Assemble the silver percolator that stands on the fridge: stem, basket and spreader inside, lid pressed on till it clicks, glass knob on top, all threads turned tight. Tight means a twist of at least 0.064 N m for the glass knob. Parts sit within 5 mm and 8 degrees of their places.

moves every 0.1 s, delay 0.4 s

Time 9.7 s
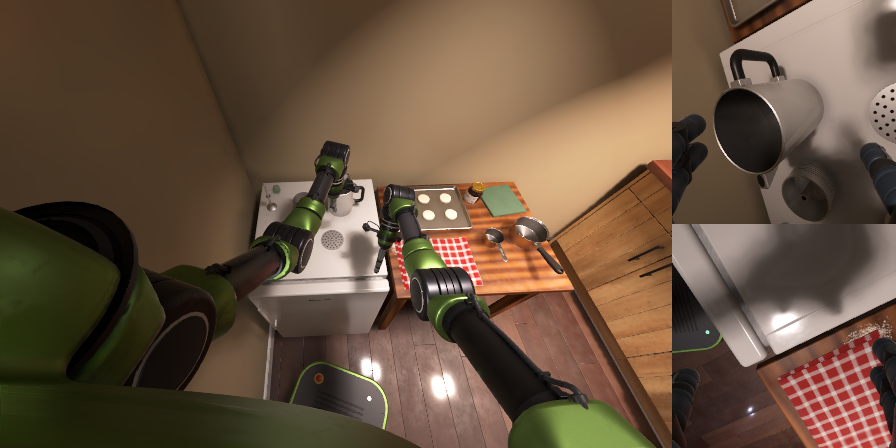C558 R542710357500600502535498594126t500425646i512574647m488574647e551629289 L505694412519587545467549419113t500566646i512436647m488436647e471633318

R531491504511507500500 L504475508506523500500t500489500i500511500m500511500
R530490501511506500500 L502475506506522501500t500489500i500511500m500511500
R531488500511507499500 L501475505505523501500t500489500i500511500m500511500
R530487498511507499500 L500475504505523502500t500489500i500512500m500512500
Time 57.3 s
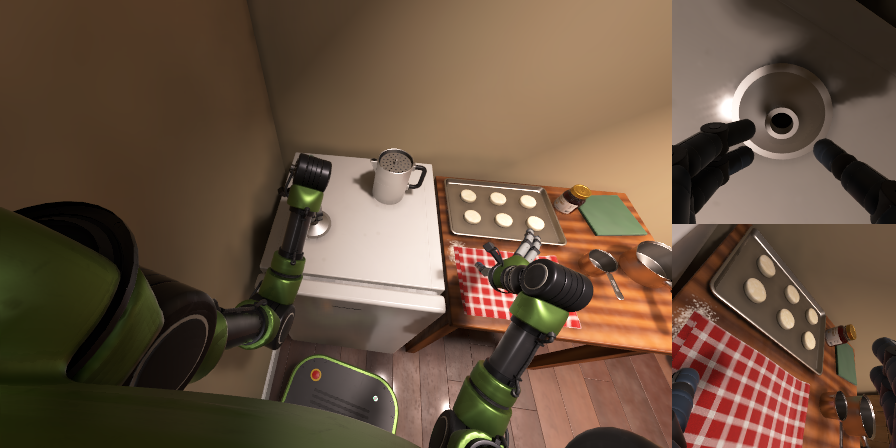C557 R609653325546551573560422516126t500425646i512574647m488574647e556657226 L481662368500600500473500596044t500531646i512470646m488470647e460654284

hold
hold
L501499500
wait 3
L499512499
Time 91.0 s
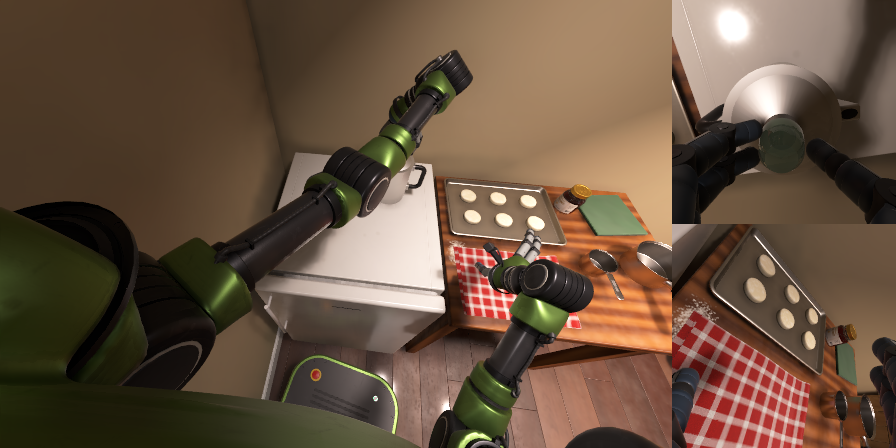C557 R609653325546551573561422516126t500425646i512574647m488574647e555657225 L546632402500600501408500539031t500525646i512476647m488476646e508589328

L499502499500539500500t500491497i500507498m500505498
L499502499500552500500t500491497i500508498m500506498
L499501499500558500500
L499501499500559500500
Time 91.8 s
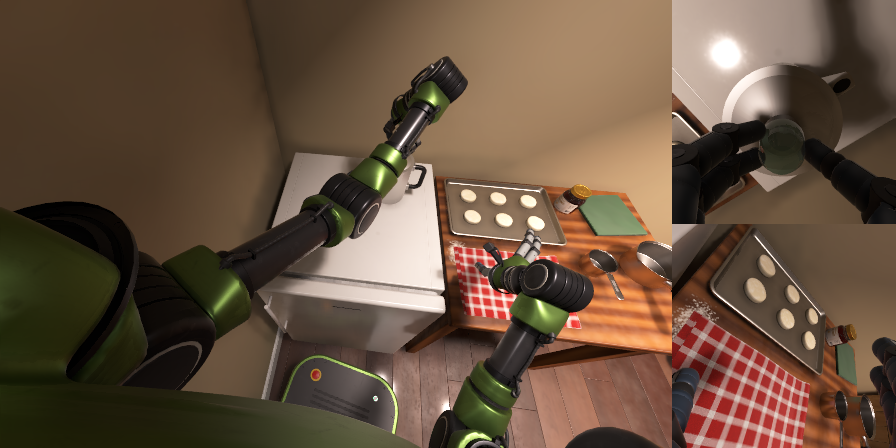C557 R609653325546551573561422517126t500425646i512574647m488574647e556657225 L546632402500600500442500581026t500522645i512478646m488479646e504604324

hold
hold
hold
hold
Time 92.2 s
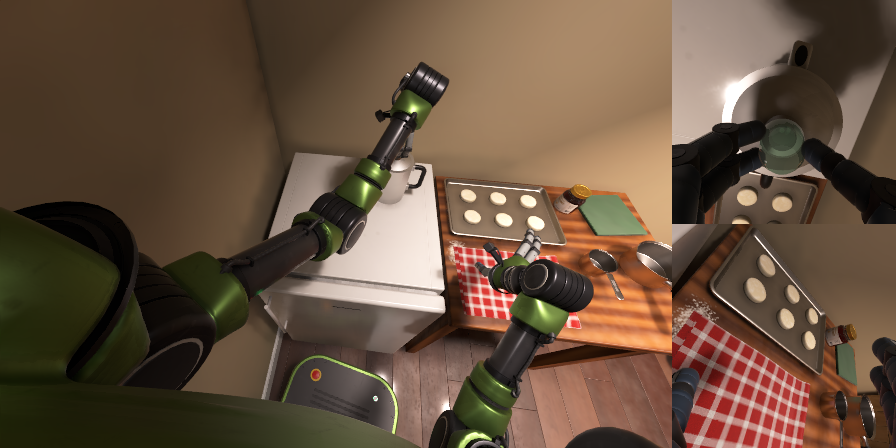C557 R609653325546551573561422516126t500425646i512574647m488574647e555657225 L547632402500600500508500600026t500522645i512478646m488479646e498614322

L498499499t500494498i500505499m500504499
L498498499t500498500i500502500m500501500
Lt500501500i500499500m500499500
L499498499500496500500t500502500i500498500m500498500
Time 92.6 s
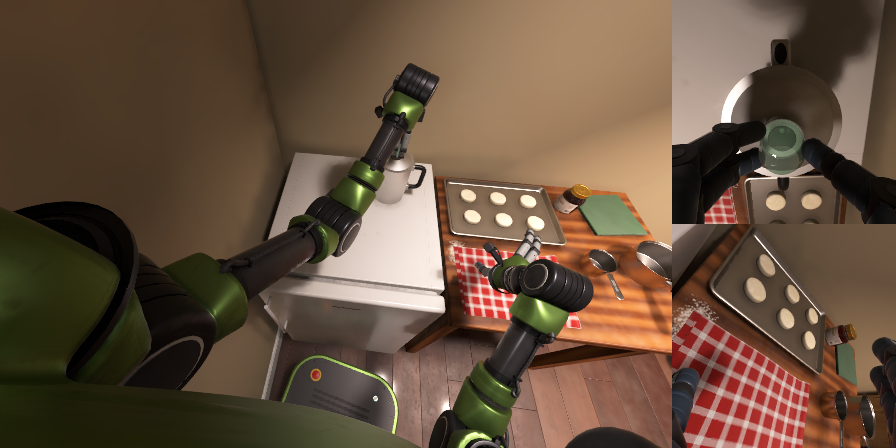C557 R609653325546551573561422516126t500425646i512574647m488574647e555657225 L547632402500600501526499597026t500522645i512478646m488479646e496616322

L498499499500480500500t500503500i500497500m500497500
L498499499500461499500
L499499499500448499500
L500498499500443500500t500501500m500499500
L499499500500442500500t500501500i500499500m500499500
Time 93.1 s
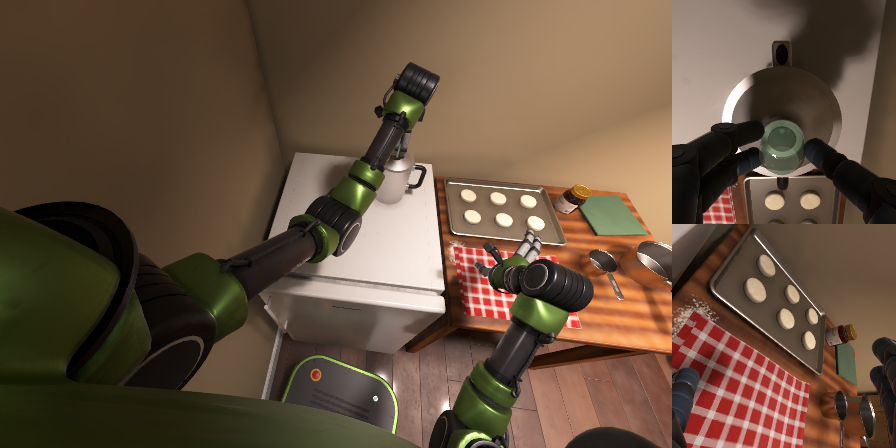C557 R609653325546551573561422516126t500425646i512574647m488574647e556657225 L546632402500600501523499597030t500524645i512477646m488477646e496615322

L499499499501441500500t500502500m500498500
L498499499501441501500i500499500
L498498499500444501500
L497498499500461501500
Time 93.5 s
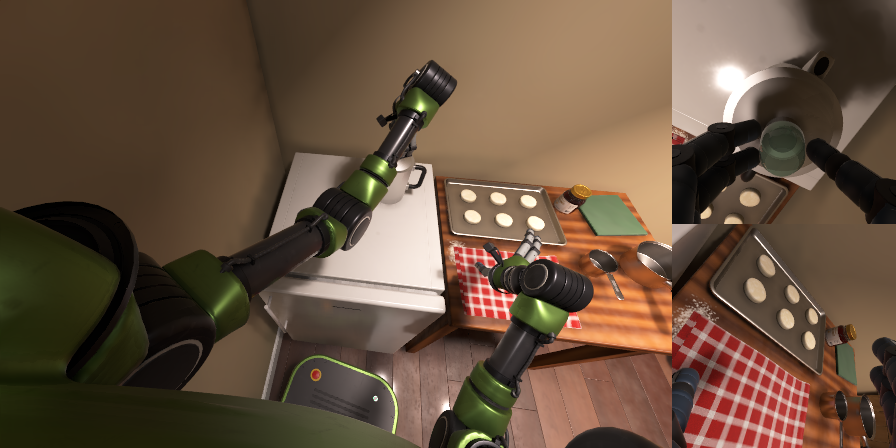C557 R609653325546551573560422516126t500425646i512574647m488574647e556657225 L546632402501600500463501593034t500526645i512475647m488475646e501610323

L497498499
hold
hold
hold
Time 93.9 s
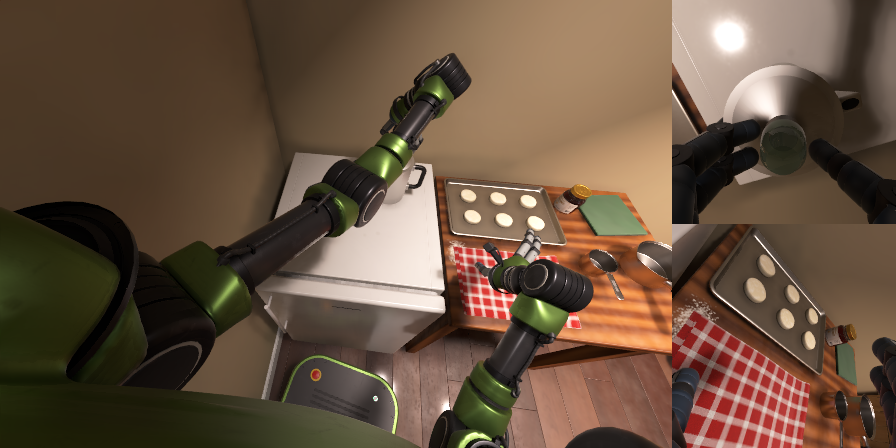C557 R609653325546551573561422516126t500425646i512574647m488574647e555657225 L546632402500600500412500548037t500528645i512474647m488474646e507595327

Lt500496500i500504500m500503500
Li500505500m500504500
Lt500495500i500505500
Lt500496500i500505500m500504500
L499500499t500496500i500500499m500504500
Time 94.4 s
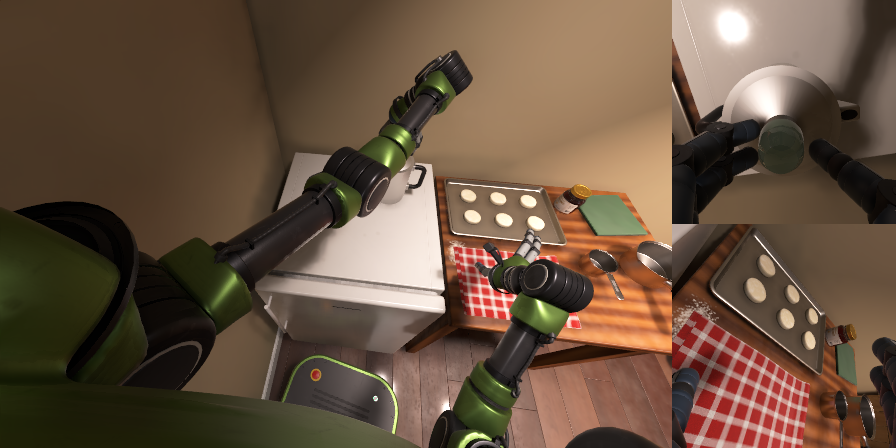C557 R609653325546551573561422516126t500425646i512574647m488574647e555657225 L546632402500600500408500539037t500528645i512474647m488474646e508589329

L498501499500504500500t500501500m500504500
L499501499500521499500t500498499i500503499m500501500
L499502499500539499500t500494498i500507499m500503499
L499502499500552500500t500490497i500509498m500505498
L498501499501557501500
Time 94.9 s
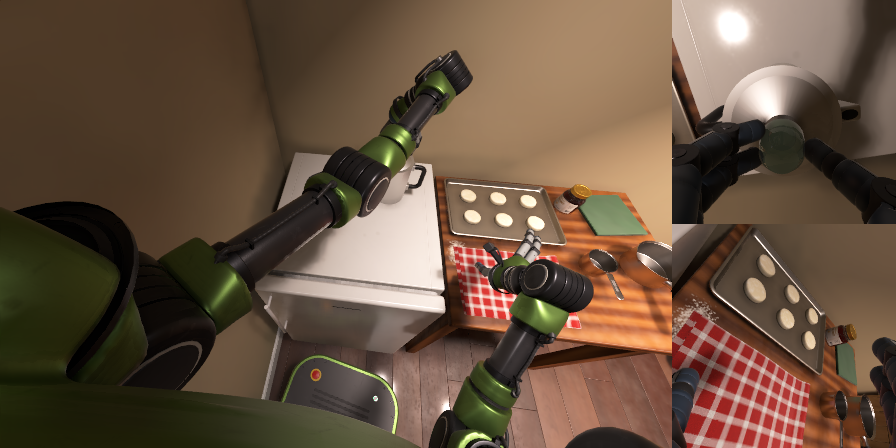C557 R609653325546551573561422516126t500425646i512574647m488574647e555657225 L546632402500600500408500539028t500523646i512477647m488478646e508589329

L499501499501559500500
L499501499501559500500i500507499
L499501499501560500500
L499501499501556500500
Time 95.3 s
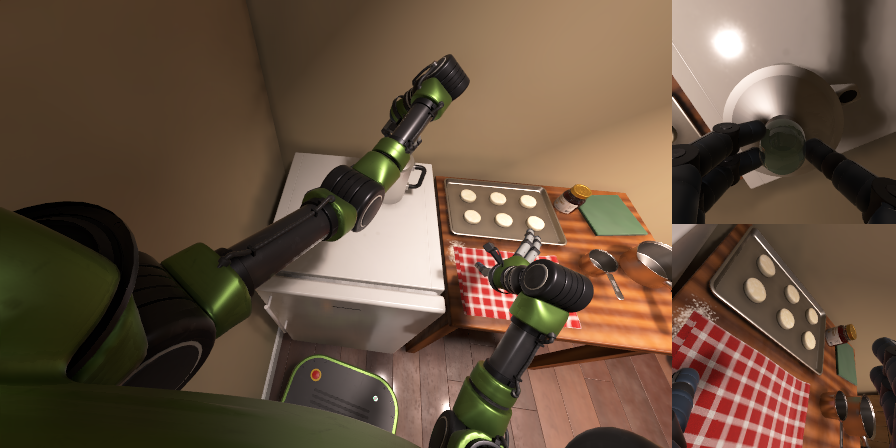C557 R609653325546551573561422516126t500425646i512574647m488574647e556657225 L546632402501600500428501570027t500523645i512478646m488479646e505600326

L499500499501540500500
hold
hold
hold
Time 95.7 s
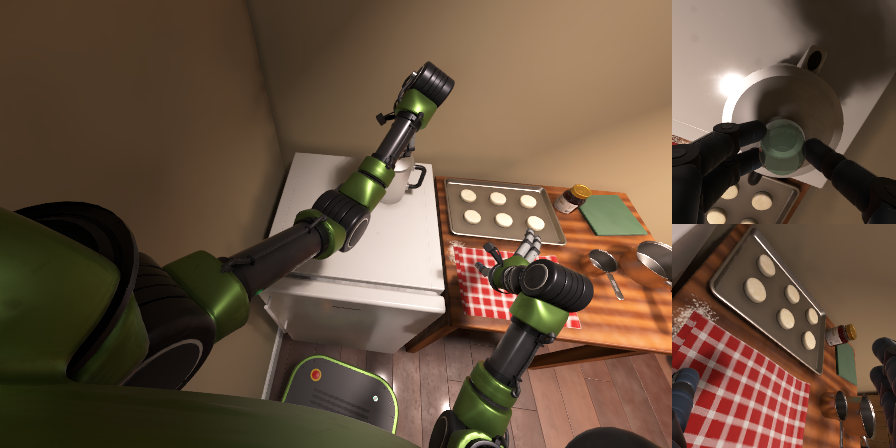C557 R609653325546551573561422517126t500425646i512574647m488574647e555657225 L547632402500600500491500600027t500522645i512479646m488479646e499612322

hold
L498499500t500494498i500505498m500503499
L498498499t500498500i500502500m500501500
Lt500501500i500499500m500499500
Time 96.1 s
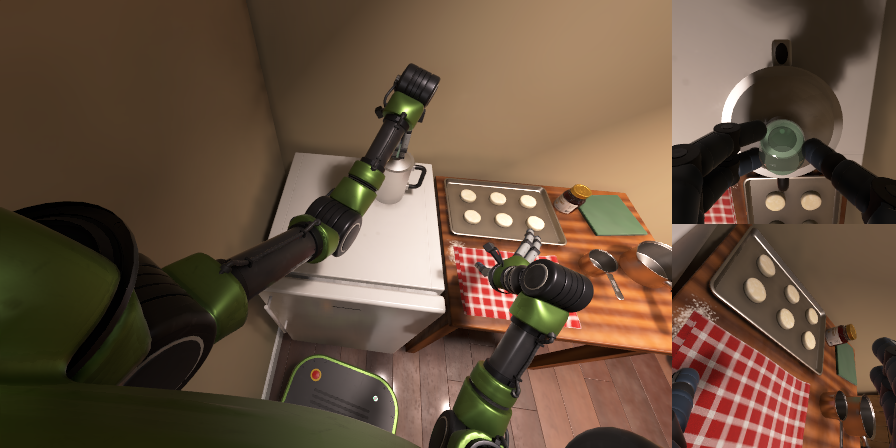C557 R609653325546551573561422516126t500425646i512574647m488574647e556657225 L547632402499600501526499597027t500522645i512479647m488479646e496615322

L498498499500496499500t500502500i500498500m500498500
L498499499500480499500t500503500i500497500m500497500
L498499499500461500500i500497500m500497500
L499499499500448500500t500502500
L500498499500443500500i500498500
L499498500501442500500t500501500m500499500
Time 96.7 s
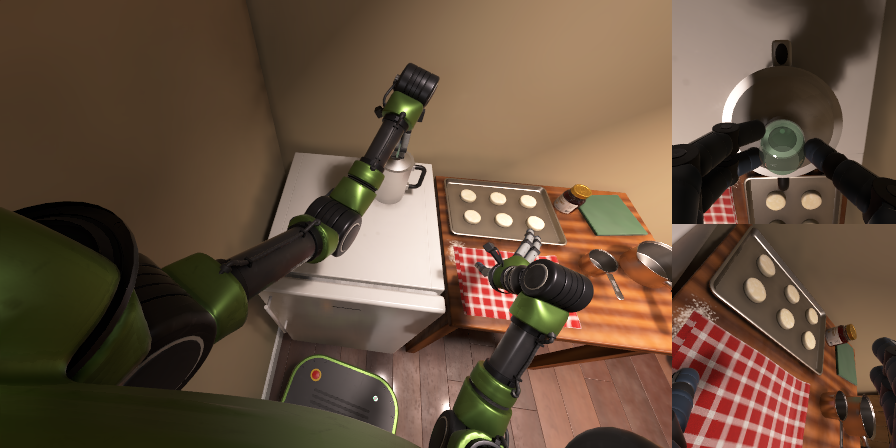C557 R609653325546551573561422516126t500425646i512574647m488574647e555657225 L546632402500600501525500597030t500524645i512477647m488477646e496616322

L499498500501441500500t500501500
L498499499500441501500
L498498499500444501500
L498498499500461501500
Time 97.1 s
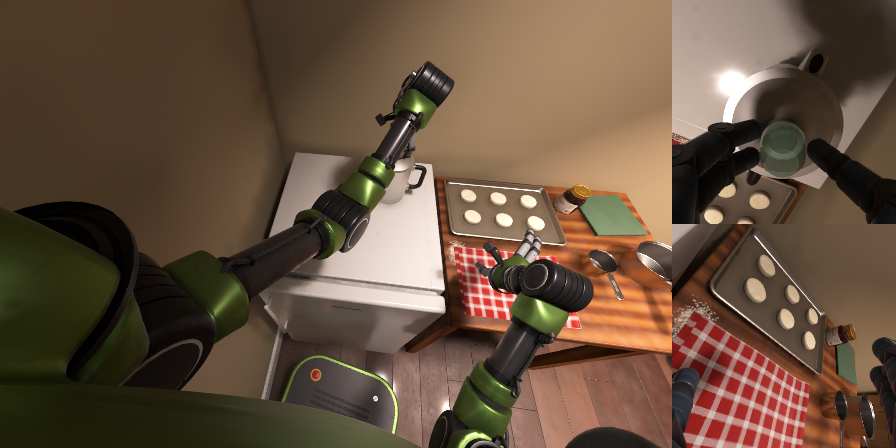C557 R609653325546551573560422516126t500425646i512574647m488574647e556657225 L546632402501600500471501596035t500526645i512475647m488475646e501610323

hold
Lm500499500
hold
hold
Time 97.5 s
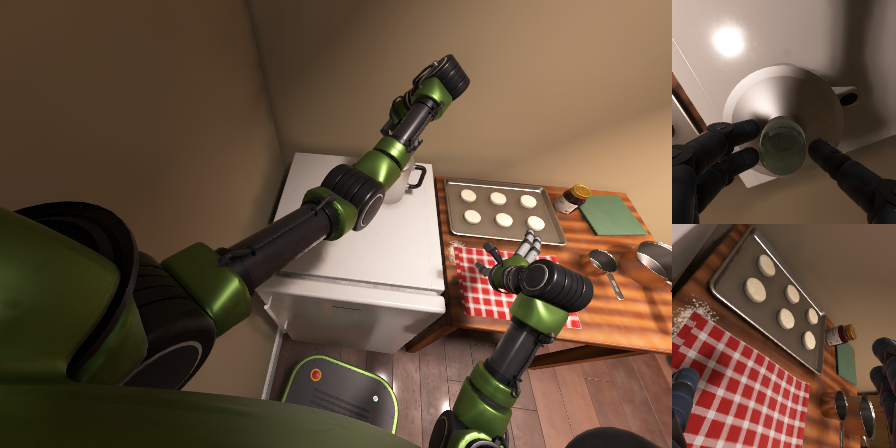C557 R609653325546551573560422516126t500425646i512574647m488574647e555657225 L546632402500600500416501554036t500527645i512474647m488474646e506595327

Lt500496500i500505500m500504500
L498499498t500495500i500506500
hold
Lt500495500i500506499m500504500
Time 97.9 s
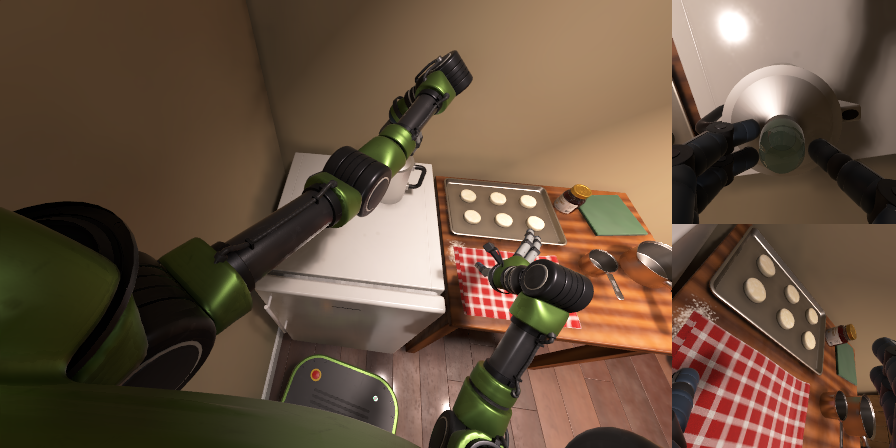C557 R609653325546551573561422516126t500425646i512574647m488574647e555657225 L546632402500600500408500539036t500527645i512474647m488474646e508589329

Lt500501500i500500499m500504500
L498500499500504500500t500499500i500502499m500499500
L498501499500521500500t500493498i500507498m500504499
L498502499500537500500t500486495i500512497m500508497
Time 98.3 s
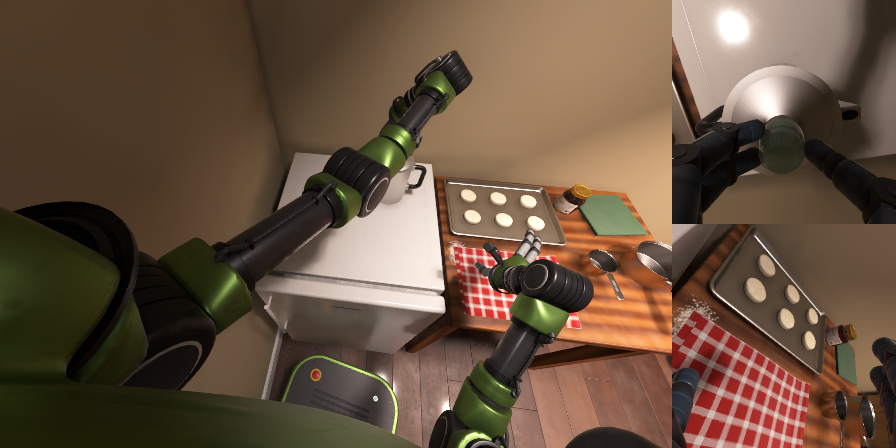C557 R609653325546551573561422516126t500425646i512574647m488574647e555657225 L546632401500600500408500539029t500523646i512478647m488477646e507589329

L498504499501540500500i500511497
L498506499501534500500t500487495i500512496m500510497
L499506499500532500500t500486495i500513496m500511497
L499505499500534500500t500485495i500514496m500512497
L499505499500537500500t500484494
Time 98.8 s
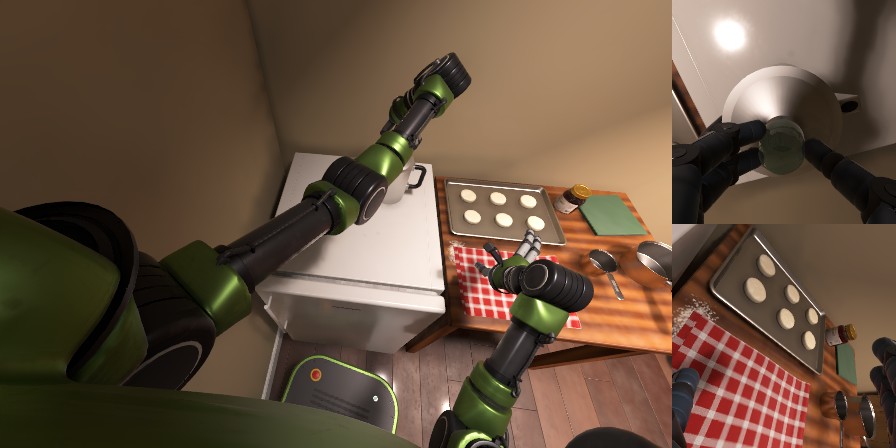C557 R609653325546551573561422516126t500425646i512574647m488574647e555657225 L546632402500600500418500557026t500522645i512479647m488478646e506596327

L498505499500538500500
L498505499500538500500
L499505499500536500500
L499505499500525500500
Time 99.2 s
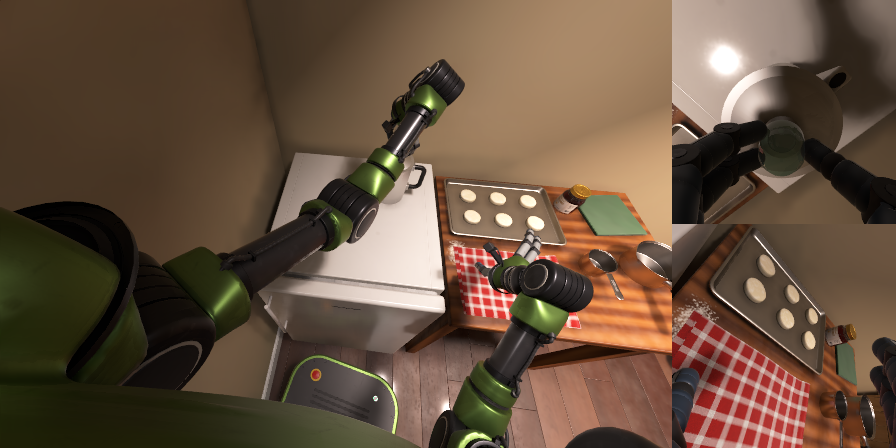C557 R609653325546551573561422516126t500425646i512574647m488574647e556657226 L546633402500600500448500586025t500521645i512479646m488479646e503606324

L498505499500513500500
hold
hold
hold
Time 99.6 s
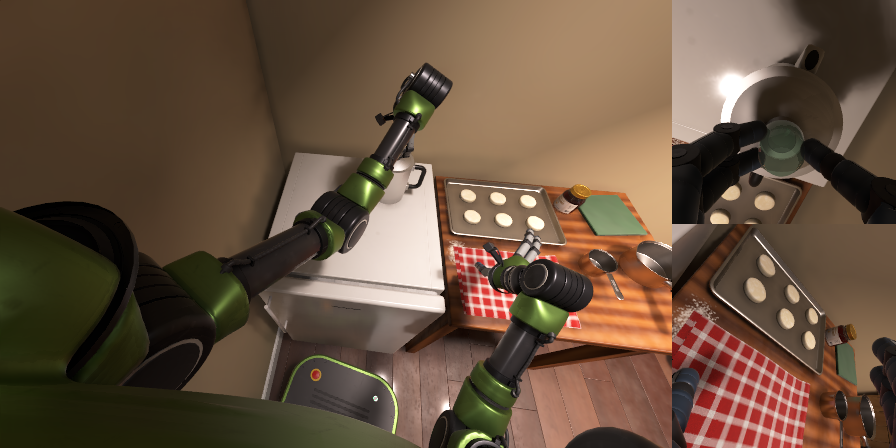C557 R609653325546551573561422516126t500425646i512574647m488574647e556657226 L546633402500600500490500600025t500521644i512479646m488479646e499613322

L499502499t500488496i500511497m500509497
L499499499t500496499i500504499m500503499
Lt500501500i500499500m500499500
L499499499500501500500t500502500i500498500m500498500
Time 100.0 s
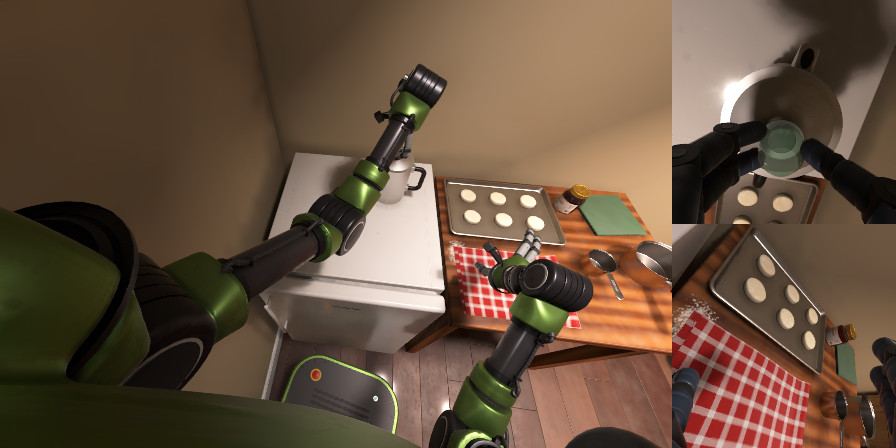C557 R609653325546551573561422516126t500425646i512574647m488574647e556657226 L546633402500600501501499600025t500521644i512479646m488479646e498614322

Lt500503500i500497500m500497500
L499497499t500504500i500496500m500496500
L499487499t500512500i500489500m500489500
L499476499t500510501
L497467497i500493500m500493501
